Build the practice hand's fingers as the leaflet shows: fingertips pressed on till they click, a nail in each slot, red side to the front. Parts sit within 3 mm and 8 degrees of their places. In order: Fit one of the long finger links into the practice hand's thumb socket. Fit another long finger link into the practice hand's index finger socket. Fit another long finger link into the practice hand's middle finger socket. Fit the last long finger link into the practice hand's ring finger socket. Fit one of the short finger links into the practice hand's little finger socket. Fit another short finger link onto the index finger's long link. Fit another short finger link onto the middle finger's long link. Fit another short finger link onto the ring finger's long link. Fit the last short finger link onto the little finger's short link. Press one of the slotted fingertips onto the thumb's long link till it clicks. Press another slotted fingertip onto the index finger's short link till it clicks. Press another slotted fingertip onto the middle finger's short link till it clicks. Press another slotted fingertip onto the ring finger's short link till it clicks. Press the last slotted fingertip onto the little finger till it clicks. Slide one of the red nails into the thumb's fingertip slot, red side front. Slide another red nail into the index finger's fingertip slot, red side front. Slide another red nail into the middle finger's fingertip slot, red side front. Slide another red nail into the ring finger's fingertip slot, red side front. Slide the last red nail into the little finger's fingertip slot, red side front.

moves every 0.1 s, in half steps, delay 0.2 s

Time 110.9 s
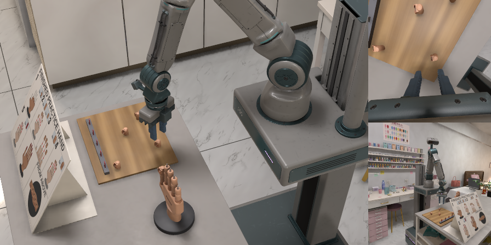C545 R475847581500600500563500578033e508707597

R498510510503498501500
hold
R498502501500500500500
R500500500
hold
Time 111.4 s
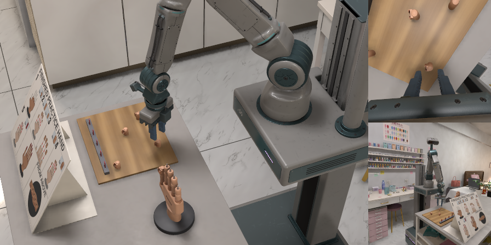C545 R475852585500600500559500580033e504711600

hold
hold
R500510500
R500524500500498500500
R499540498
R499548498
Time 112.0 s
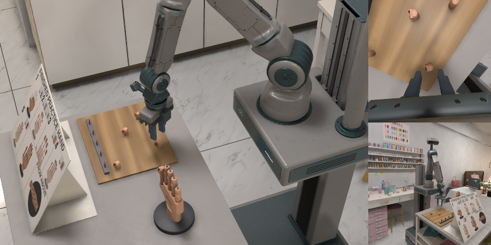C545 R475853585500600500560500580033e503713599

R499542498
R499530498
R500516500
R500508500
R500502500
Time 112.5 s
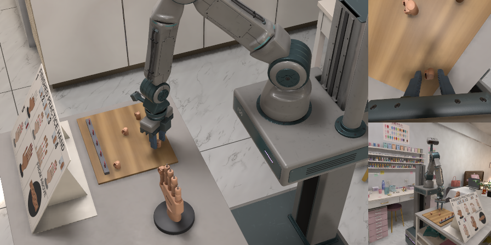C545 R474862585500600500559500581033e497719595

hold
hold
R500500500500500500478
hold
hold
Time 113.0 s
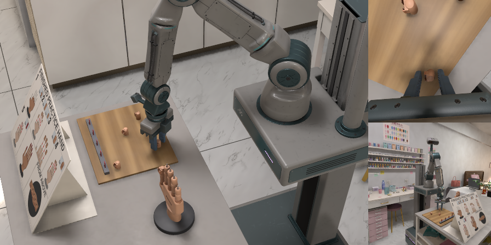C545 R474863585500600500559500581027e496719594

hold
R500492500
R500480500e515486517
R501456497e530468526
R501428493e550450530
R503408483e565438524
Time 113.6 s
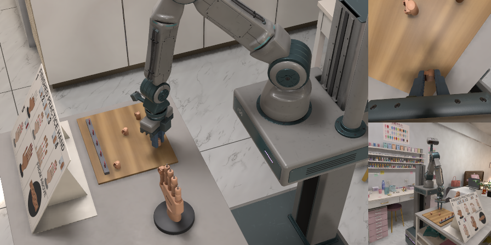C545 R475860584500600500559500581020e497718596

R506400471e573438514
R508400456500502500500e571440499
R509404445500508500500e566446486
R510410438499514498500e563452474
R510412433499520498500e561458466
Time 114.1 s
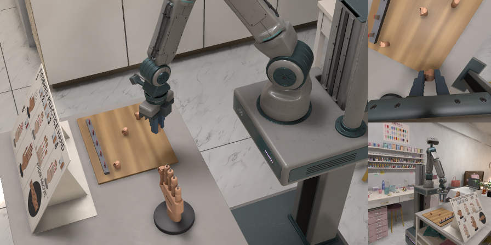C545 R476837577499600500560500580020e513704600

R510414429499524498500e560462463
R511418426500526500500e554466461
R512430419500526500500
R514444409500526500500
R516464399497526499500
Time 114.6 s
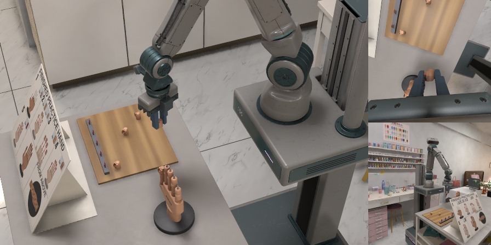C545 R478815560500600500574500567020e529693591

R515482393497526499500
R515494393499524498500
R515502397500520500500e472514460
R513504416500516500500
R509504445498510501500
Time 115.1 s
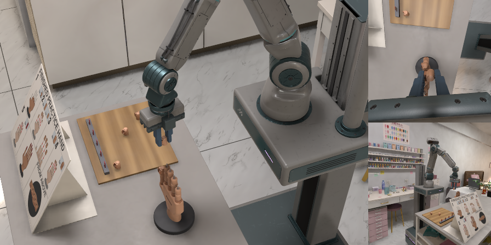C545 R482808534500600500587499549020e531691580

R504500471
R502500486498502501500
hold
R499500498
hold
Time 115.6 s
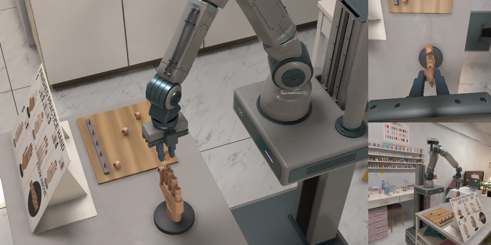C545 R484809523500600500590500543020e527693574

R500500500
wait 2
R500508500502502499500
R500516500504502498500
R500520500
R498518501
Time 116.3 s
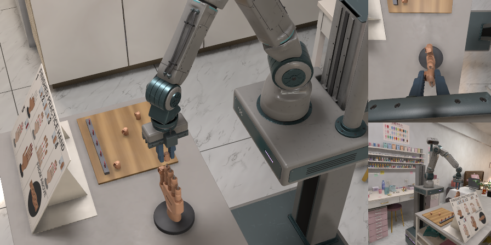C545 R484811523500600501591499542020e526694573

R500514500
R500514500
R500514500
R500514500
R500510500
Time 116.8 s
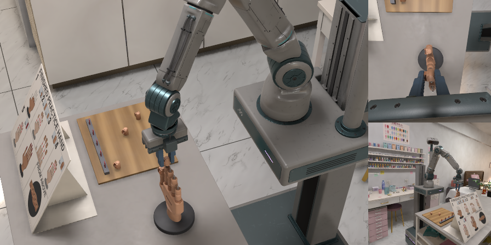C545 R483814523501600501591499542020e524695572

hold
hold
R500512500
R500516500
R500520500
R500524500
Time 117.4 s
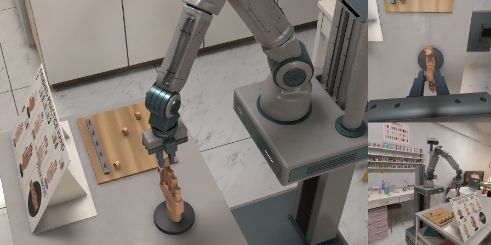C545 R483815523500600501591499542020e523696572

R500526500
R500524500
hold
hold
R502514499
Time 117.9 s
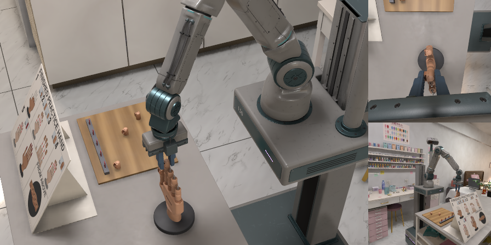C545 R483817523500600501591499542020e522696571

R502504499
R502500499
R500496500
hold
hold
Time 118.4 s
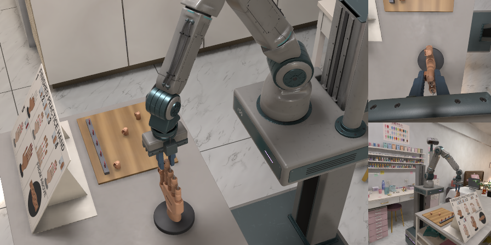C545 R483817523500600501591499542020e522696571

R500500500
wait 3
R500500500500500500513
hold
R500498500
R500488500498500501500
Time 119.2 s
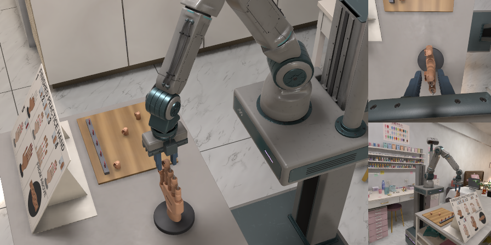C545 R483817523500600501591499542033e522696571

R500472500
R493452517498500501500
R481440538
R468454567
R459482586500498500500
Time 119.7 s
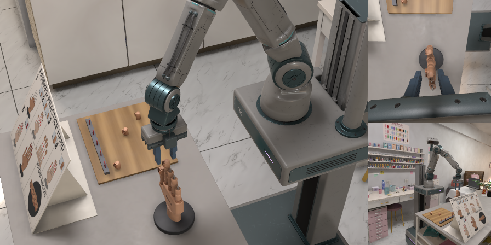C545 R482808526500600500591500542033e528693575

R454514595500494500500
R454534595500488500500e473514542
R456548590500484500500e459522544
R456558585502482499500e454528542
R459562582502480499500e450532539
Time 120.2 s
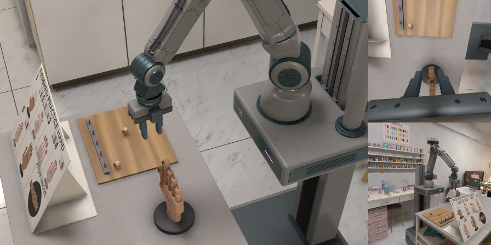C545 R472810547500600500588500548033e528692583

R461564581501480502500e451534541
R461564581501480502500
R463566580501480502500
R460566579500480500500
R460566579500480500500
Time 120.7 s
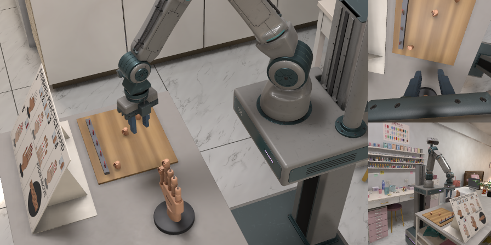C545 R462826567500600500578500562033e515701594

R461566581500478500500
R462566578501478502500e461556554
R464562577501482502500e466556554
R466558572501486502500e470554550
R473544555
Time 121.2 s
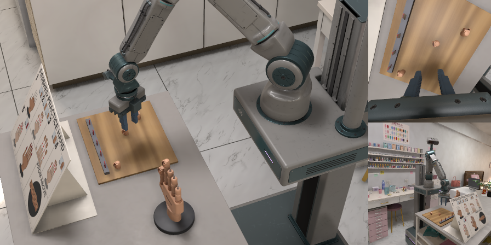C545 R452843587500600500565500576033e504714606

R483528535500496500500
R491512518
R495506509
hold
hold
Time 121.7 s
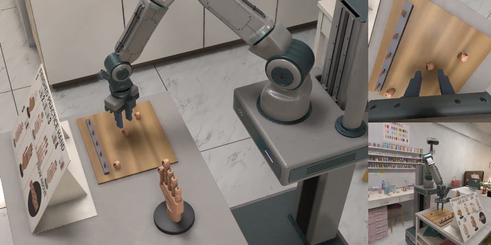C545 R447851598500600500561500579033e499723615

hold
R500512500500498500500
R500524500
R500540500
R501548497
R502544499
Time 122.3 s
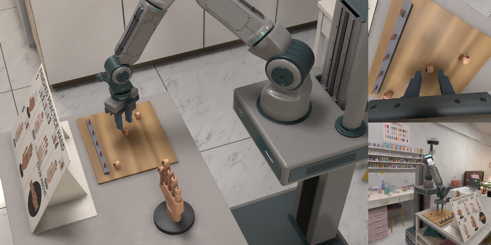C545 R447855598500600500560500580033e498725615

R502530499
R500516500
R500508500
R500504500
hold
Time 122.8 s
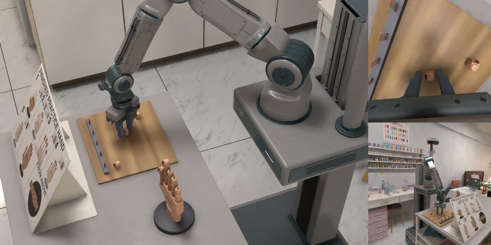C545 R447863598500600500560500580033e494731614

hold
hold
R500500500500500500478
hold
hold
hold
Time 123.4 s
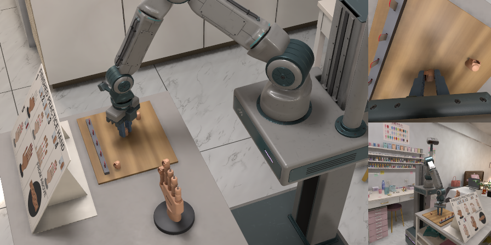C545 R447863598500600500560500580020e493731614

R500492500
R500480500
R503454496
R506426490e536450501
R512406474e548434493
R522400454e550430479
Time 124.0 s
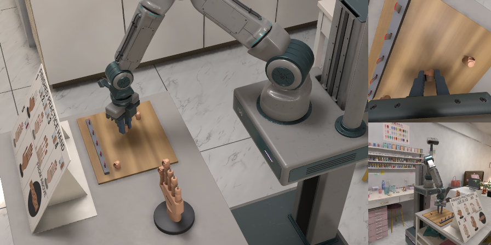C545 R448857598500600500560500580020e495728614

R531406434500502500500e549428463
R539416419500506500500e546434453
R545424412500512500500e546440447
R545428410499516498500e547444446
R545428408499520498500e547450446
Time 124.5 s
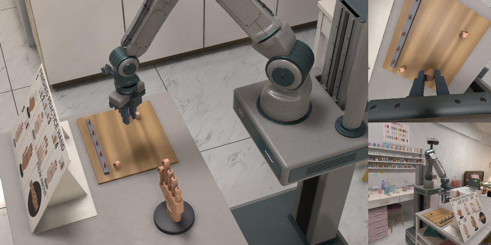C545 R455834583499600500563500578020e507711607

R545428408499520498500e550454447
R545430408500520500500e551458449
R545430408500520500500
R547440404499522498500
R549452399499522498500
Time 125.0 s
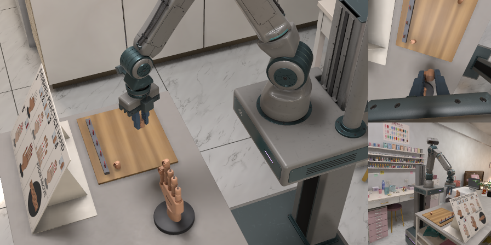C545 R467814557499600500576500564020e523696590

R553468393499522498500
R554482390500522500500
R553494393500520500500e502500457
R547502400497516499500
R538504422497512499500
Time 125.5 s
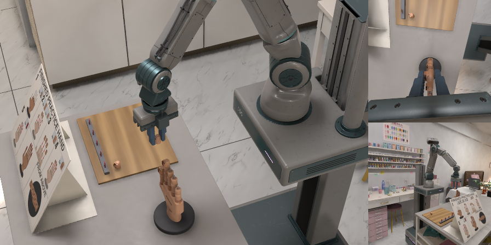C545 R480806530500600501587500549020e529692578

R524504449
R514502473500504500500
R506500488
R502500495
hold
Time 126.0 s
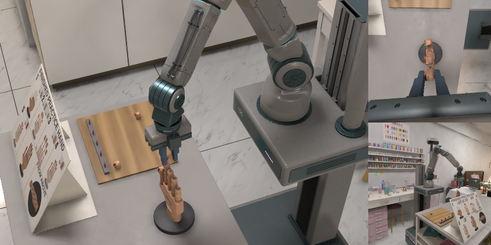C545 R486807518500600500590500543020e528693572

hold
hold
R500508500
R499518498501498502500
R499524498
R500522500
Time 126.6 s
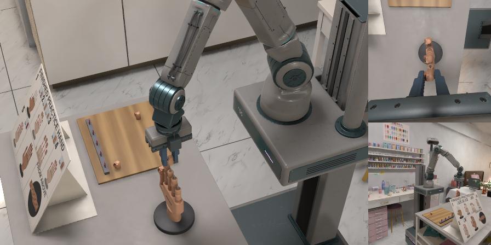C545 R486808518500600500590500543020e528693572

R501518502
R501514502
R500514500
R500514500
hold
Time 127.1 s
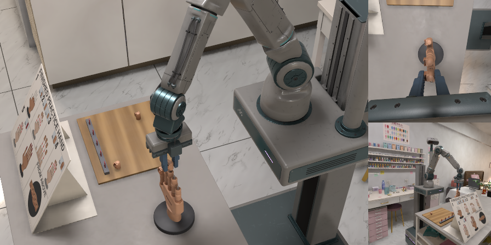C545 R486813518499600501590500544020e525695570

R499506498
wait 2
R499508498
R499514498
R499518498
R499520498
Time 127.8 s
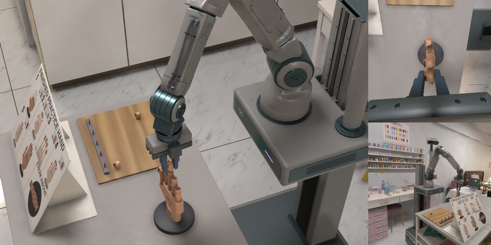C545 R486814518499600501590500544020e524696569

R499520498
R499522498
R499524498
hold
hold
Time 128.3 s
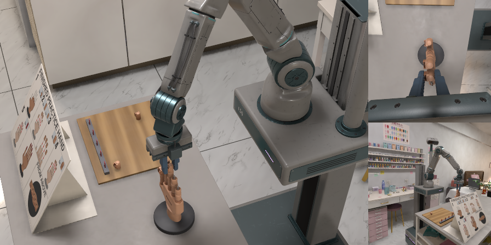C545 R486815518499600501590501544020e523696569

R499514498
R501506497
R501500497
R499496498
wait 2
R500500500
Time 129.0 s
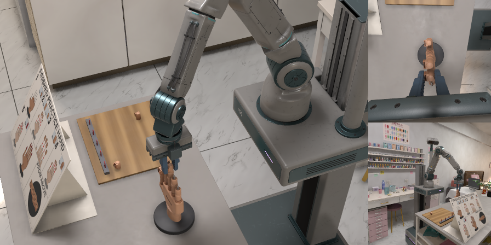C545 R486815518500600501590500544020e524696569

hold
hold
hold
R500500500500500500511
hold
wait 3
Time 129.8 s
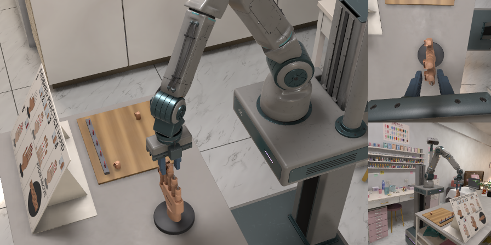C545 R486815518499600501590500544031e524696569

R500488500
R498472501499500498500
R488452512
R472442529
R451454550
R438482565
R432514570500496500500
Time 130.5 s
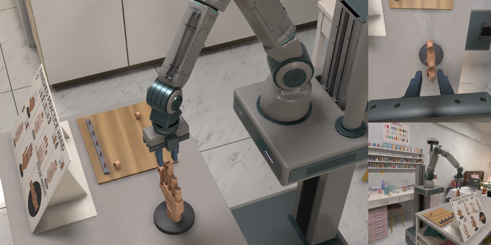C545 R483807520500600500590500544031e528693572

R433538568500494500500e455524531
R441558562500492500500e445532529
R446570555500492500500e441538524
R451576550501490502500e440540518
R454578547501490502500
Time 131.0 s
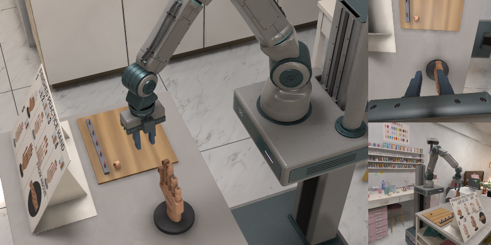C545 R466813538501600500588500548031e517699581

R454578548500490500500
R454578548500490500500
R453580549501490502500
R454578547501490502500
R455576546500492500500e449560527
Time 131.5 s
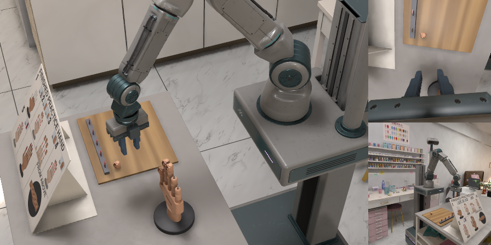C545 R456831549501600500584499555031e505709585

R457572545500492500500
R468556535
R479536521
R489516510
R495508507
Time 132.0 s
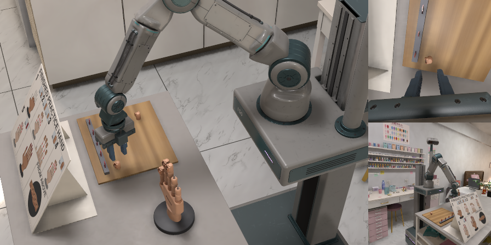C545 R444850561501600500579499561031e492724590

R497504504
hold
hold
hold
R500510500498498501500
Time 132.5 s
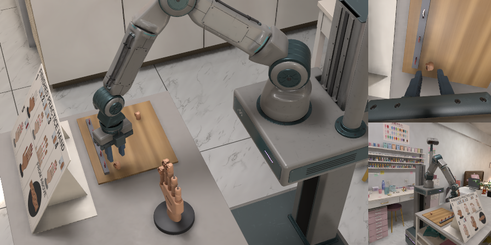C545 R443852562500600500580500561031e491725590

R500524500
R501540502
R501548502
R500542500
R500530500
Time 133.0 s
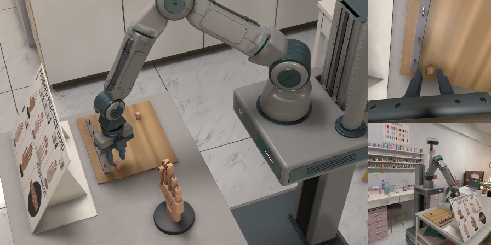C545 R443857562500600499579500561031e490728590

R500516500
R501508502
hold
hold
hold
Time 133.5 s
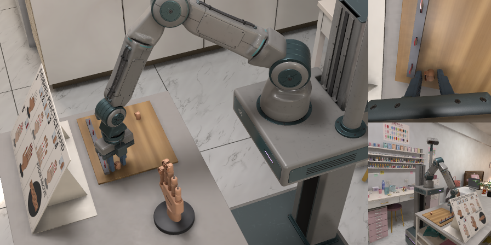C545 R443863562500600500579500561031e487732589

R500500500500500500480
hold
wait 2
R500492500
R500480500
R504454498e518470509
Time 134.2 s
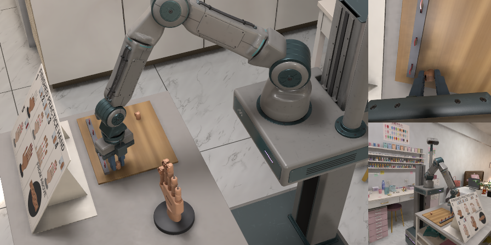C545 R443863562500600500579500561020e487732589

R508426494e530452512
R515404484e544436508
R523394474e553430499
R534394464502502499500e557428490
R544400452502504499500e560432482
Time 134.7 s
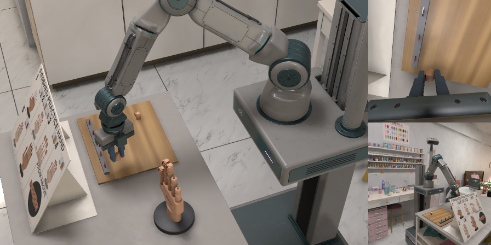C545 R445847560500600500579501561020e496719590

R549404445500506500500
R552408442499508498500
R553408444499510498500
R555412443499512498500
R560420436500512500500
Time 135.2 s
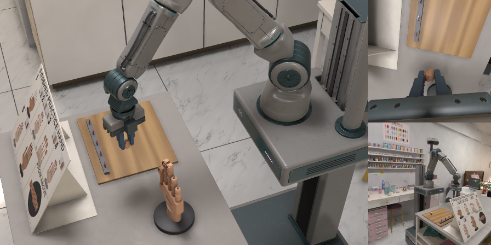C545 R457822547500600500582500557020e512703585

R567434426500510500500e556464473
R572454419499510498500
R576476417499510498500
R578494416499510498500
R574502418500510500500
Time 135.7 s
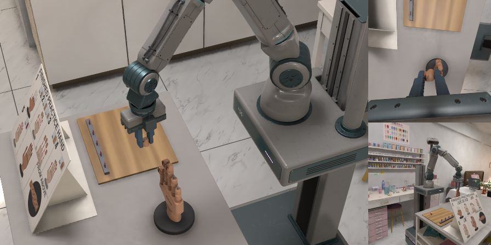C545 R473805530500600500587500549020e526694577

R559504434500508500500
R537502458
R521500479
R511500490
R505500496
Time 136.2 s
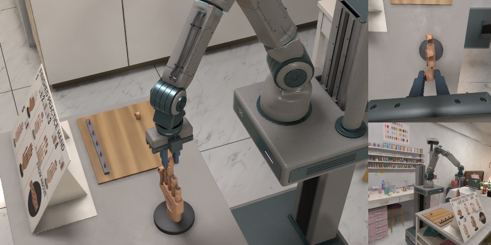C545 R487805514499600500590500543020e529693570

hold
hold
hold
R498512501502500499500
R498524501
R498530501
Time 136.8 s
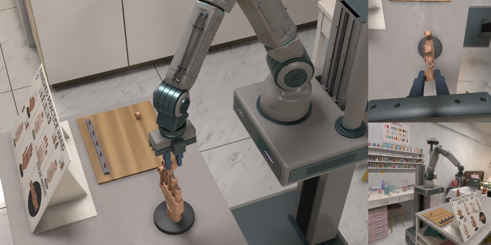C545 R489805513500600500590500543020e530693569

R500526500e479512497
R500522500
R500520500
R500516500
R500514500
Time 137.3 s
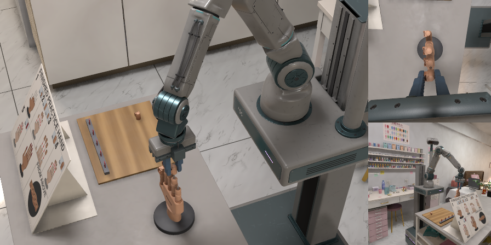C545 R488812513500600501590499543020e524696568

R500514500
R500514500
R500510500
hold
hold
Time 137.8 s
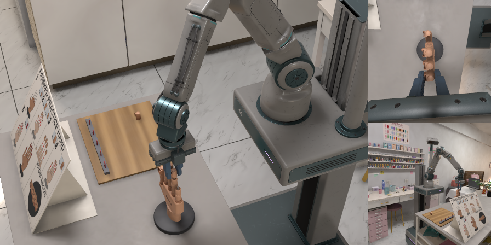C545 R488815513500600501590500544020e523697567

R500510500
R500514500
R500518500
R500522500
R499524498
R500524500
